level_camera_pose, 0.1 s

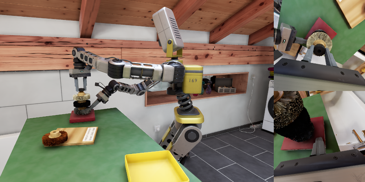R -297 333 1077, -69 65 -30, -40 0 92, 0. L -329 194 997, 0 100 0, -75 0 -66, 36. Base. Camera 374, 0 20 98, 100 0 0
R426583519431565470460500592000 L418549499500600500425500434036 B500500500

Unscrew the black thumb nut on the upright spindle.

R426585520432567470460500592000 L418549499500600500412500452048
